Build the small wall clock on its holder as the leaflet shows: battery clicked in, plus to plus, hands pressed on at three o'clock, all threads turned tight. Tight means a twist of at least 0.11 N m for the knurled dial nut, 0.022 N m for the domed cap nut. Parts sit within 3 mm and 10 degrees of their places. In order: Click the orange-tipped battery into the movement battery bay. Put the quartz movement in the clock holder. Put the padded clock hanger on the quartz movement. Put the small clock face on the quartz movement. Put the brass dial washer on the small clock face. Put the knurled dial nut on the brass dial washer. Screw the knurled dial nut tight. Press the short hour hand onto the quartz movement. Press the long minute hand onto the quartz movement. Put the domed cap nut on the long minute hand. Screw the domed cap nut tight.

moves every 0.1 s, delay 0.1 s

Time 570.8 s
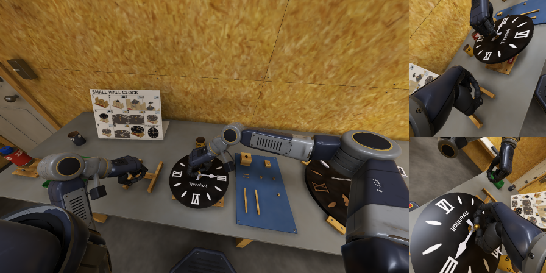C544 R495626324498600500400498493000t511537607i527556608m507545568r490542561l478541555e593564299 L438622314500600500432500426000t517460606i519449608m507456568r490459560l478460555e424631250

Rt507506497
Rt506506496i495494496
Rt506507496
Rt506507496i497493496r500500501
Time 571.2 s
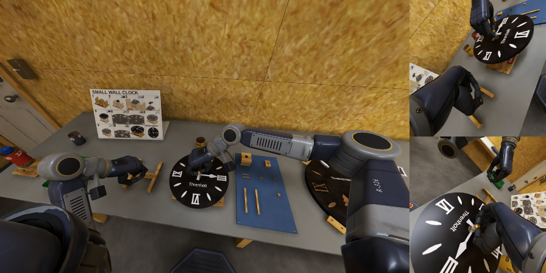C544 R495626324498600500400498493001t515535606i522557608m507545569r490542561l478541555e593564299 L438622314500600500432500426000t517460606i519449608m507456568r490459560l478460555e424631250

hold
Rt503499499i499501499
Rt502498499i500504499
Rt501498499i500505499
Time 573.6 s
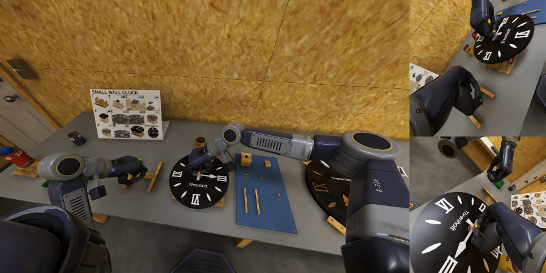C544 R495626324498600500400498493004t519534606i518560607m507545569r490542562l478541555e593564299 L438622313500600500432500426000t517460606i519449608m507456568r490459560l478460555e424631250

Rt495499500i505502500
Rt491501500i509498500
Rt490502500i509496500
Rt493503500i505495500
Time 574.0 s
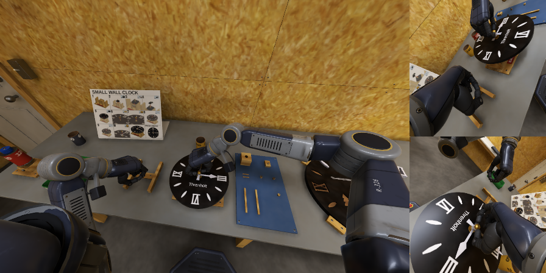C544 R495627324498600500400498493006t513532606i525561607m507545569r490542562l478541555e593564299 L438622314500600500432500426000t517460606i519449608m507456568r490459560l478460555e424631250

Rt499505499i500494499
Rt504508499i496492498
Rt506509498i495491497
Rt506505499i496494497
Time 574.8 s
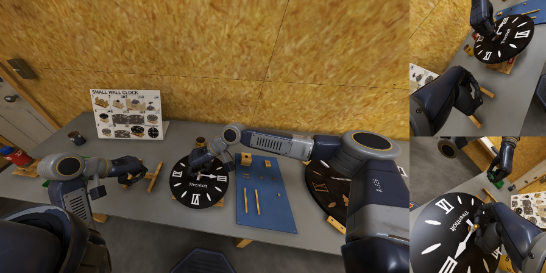C544 R495626324498600500400498493000t512536606i525556608m507545569r490542562l478541555e593564299 L438622314500600500432500426000t517460606i519449608m507456568r490459560l478460555e424631250

Rt507506496i496494496
Ri496494496
Rt506507496
hold
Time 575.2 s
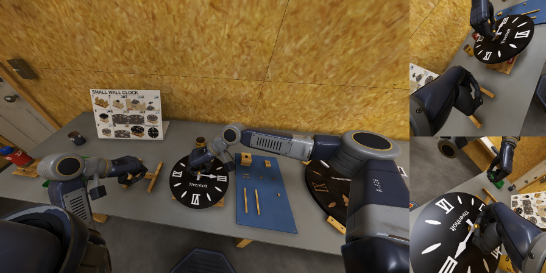C544 R495626324498600500400498493002t517535606i520558608m507545569r490542562l478541555e593564299 L438622313500600500432500426000t517460606i519449608m507456568r490459560l478460555e424631250

Rt502499500i499501500
Rt501498499i499504499
Rt500497499i500505499
Rt497498500i503503500
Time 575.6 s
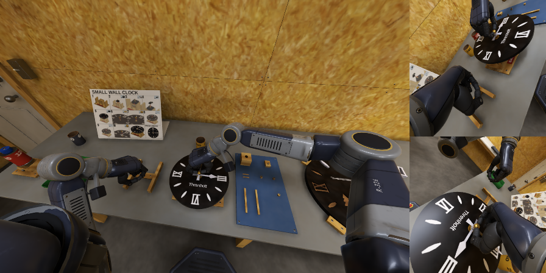C544 R495627324498600500400498493005t519533606i518560607m507545569r490542562l478541555e593564299 L438622313500600500432500426000t517460606i519449608m507456568r490459560l478460555e424631250

Rt492500500i507500500
Rt490502500i510497500
Rt491503500i507496500
Rt497504500i503495499
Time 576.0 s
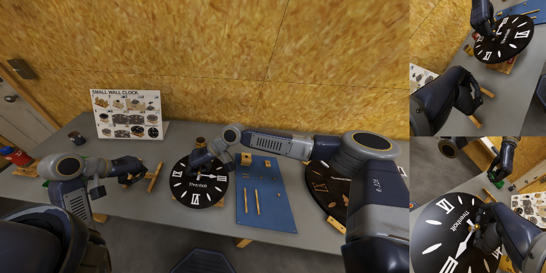C544 R495627324498600500400498493005t511533605i527560607m507545569r490542562l478541555e593564299 L438622314500600500432500426000t517460606i519449608m507456568r490459560l478460555e424631250

Rt502507499i497492498
Rt506509498i495491497
Rt506506498
Rt506505498i496494497
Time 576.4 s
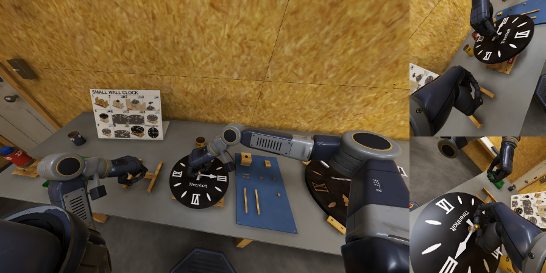C544 R495626324498600500400498493000t510537606i527555607m507545569r490542562l478541555e593564299 L438622314500600500432500426000t517460606i519449608m507456568r490459560l478460555e424631250

Rt507505497
Ri495494496
Rt507506497i495494496
Rt507506497
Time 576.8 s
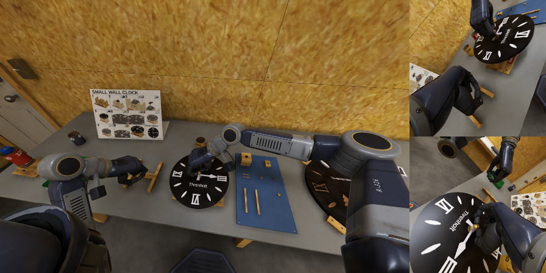C544 R495626324498600500400498493000t512536606i525556608m507545569r490542562l478541555e593564299 L438622313500600500432500426000t517460606i519449608m507456568r490459560l478460555e424631250

R501501498t508507496i497494496
Ri497493496
Rt506508496i498493496
Rt502499500i498501500
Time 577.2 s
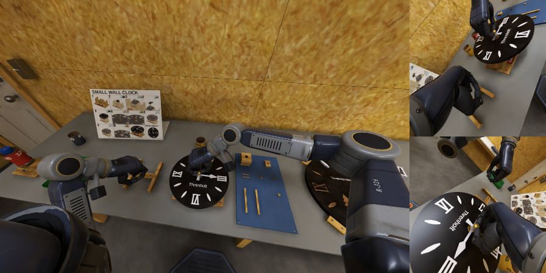C544 R495626324498600500400498493002t518534606i519557607m507545569r490542562l478541555e593564299 L438622313500600500432500426000t517460606i519449608m507456568r490459560l478460555e424631250

Rt502498500i500504500
Ri500505500
Rt499498499i502504499
Rt494500500i506501500
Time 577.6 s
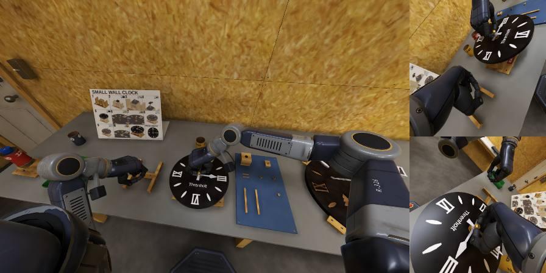C544 R495627324498600500400498493006t520532606i518561607m507545569r490542562l478541555e593564299 L438622313500600500432500426000t517460606i519449608m507456568r490459560l478460555e424631250

Rt490501500i509498500
Rt489502500i508496500
Rt494503500i504495500
Rt500506499i499493499
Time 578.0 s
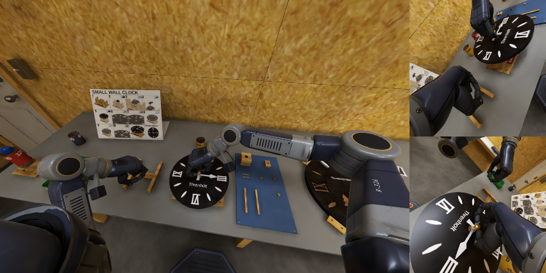C544 R495627324498600500400498493004t509533606i528560607m507545569r490542562l478541555e593564299 L438622314500600500432500426000t517460606i519449608m507456568r490459560l478460555e424631250

Rt505509498i495491497
Rt506509497i495492496
Rt506505498i496494497
hold
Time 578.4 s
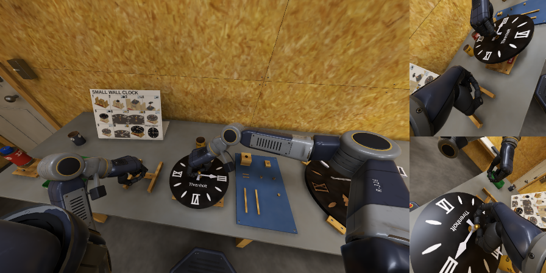C544 R495627324498600500400498493000t510537606i526556608m507545569r490542562l478541555e593564299 L438622314500600500432500426000t517460606i519449608m507456568r490459560l478460555e424631250

Rt507505497i496494496
Ri496494496
Rt507506497i495494496
Rt507506496
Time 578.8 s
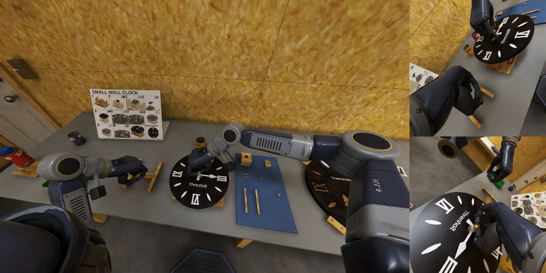C544 R495627324498600500400498493000t514536606i524557608m507545569r490542562l478541555e593564299 L438622313500600500432500426000t517460606i519449608m507456568r490459560l478460555e424631250

hold
Ri498493496
Rt504508496i499493496
Rt502499499i499502499
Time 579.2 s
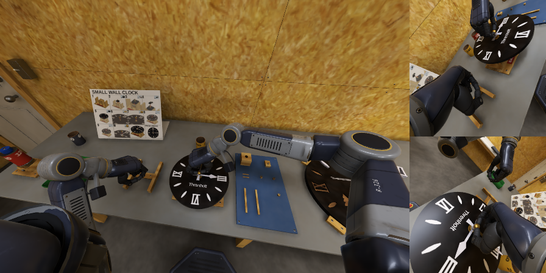C544 R495627324498600500400498493002t518534606i519557608m507545569r490542562l478541555e593564299 L438622313500600500432500426000t517460606i519449608m507456568r490459560l478460555e424631250

Rt502498499i500505499
Rt500498500
Rt496499500i504503500
Rt491500500i508499500
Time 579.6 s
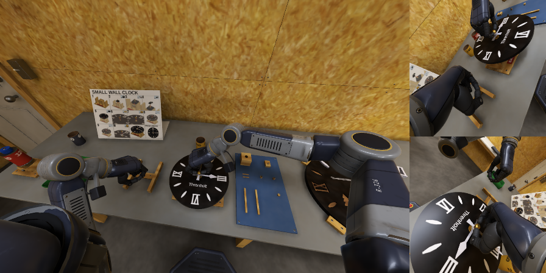C544 R495627324498600500400498493006t520532606i519562607m507545569r490542562l478541555e593564299 L438622313500600500432500426000t517460606i519449608m507456568r490459560l478460555e424631250

Rt489502500i510497500
Rt492503500i506496500
Rt498505500i501494500
Rt503507498i496492498
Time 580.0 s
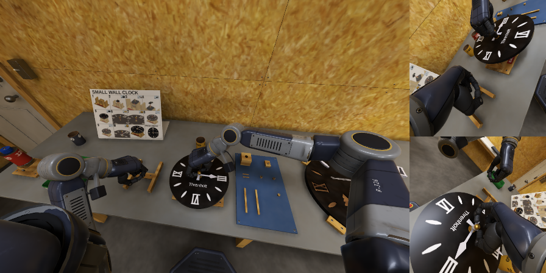C544 R495627324498600500400498493003t508534606i528559607m507545569r490542562l478541555e593564299 L438622314500600500432500426000t517460606i519449608m507456568r490459560l478460555e424631250

Rt506509498i495491497
Rt506506498
Rt506505498i496494497
Rt507505497
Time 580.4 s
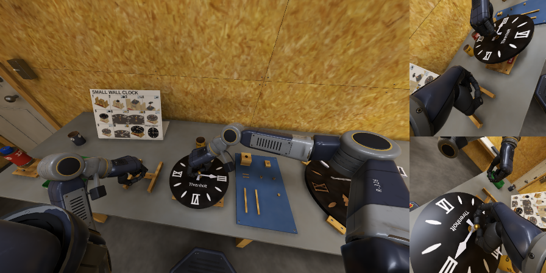C544 R495626324498600500400498493000t510537606i527555608m507545569r490542562l478541555e593564299 L438622314500600500432500426000t517460606i519449608m507456568r490459560l478460555e424631250

Ri495494496
Rt507506496
Rt507507496i496494496
Rt507507496i497494496
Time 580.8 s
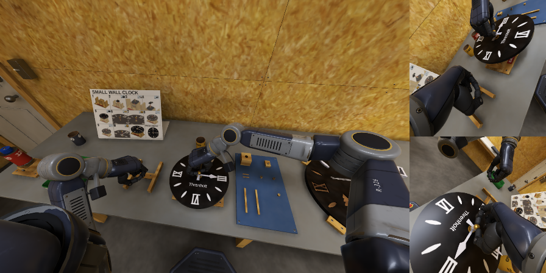C544 R495627324498600500400498493001t514535607i523557608m507545569r490542562l478541555e593564299 L438622313500600500432500426000t517460606i519449608m507456568r490459560l478460555e424631250

hold
Rt505508496i499493496
Rt502500499i498501499
Rt502498499i498504499
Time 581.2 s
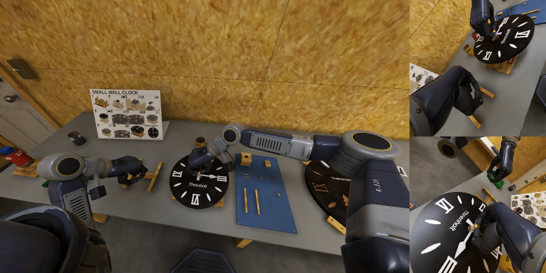C544 R495627324498600500400498493002t518534607i519558608m507545569r490542562l478541555e593564299 L438622313500600500432500426000t517460606i519449608m507456568r490459560l478460555e424631250

Ri499505499
Rt499498499i503503500
Rt494500500i507500500
Rt490501500i510497500
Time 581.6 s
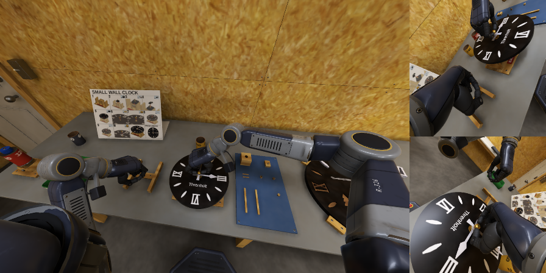C544 R495627324498600500400498493007t518532605i520562607m507545569r490542562l478541555e593564299 L438622313500600500432500426000t517460606i519449608m507456568r490459560l478460555e424631250

Rt490502500
Rt495504500i503495500
Rt501507499i498493499
Rt505509498i495491497
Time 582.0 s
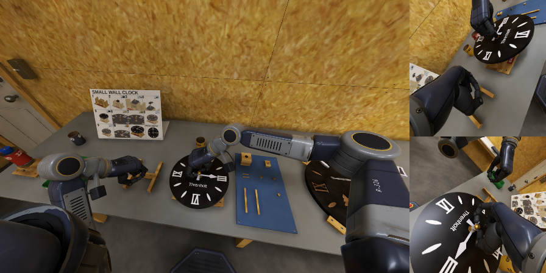C544 R495627324498600500400498493002t508535606i528558607m507545569r490542562l478541555e593564299 L438622314500600500432500426000t517460606i519449608m507456568r490459560l478460555e424631250

Rt507507498i495493497
hold
hold
Rt506505497i496494496
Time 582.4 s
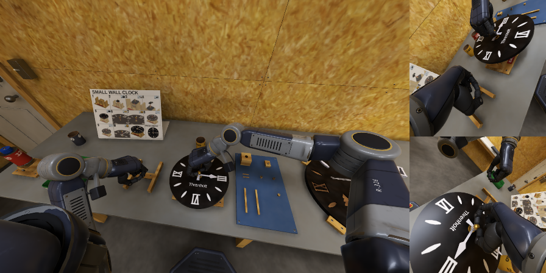C544 R495626324498600500400498493000t511537606i526556608m507545569r490542562l478541555e593564299 L438622313500600500432500426000t517460606i519449608m507456568r490459560l478460555e424631250

Rt507505497
Rt508505497i496494496
Rt509506496i497494496
Ri497493496
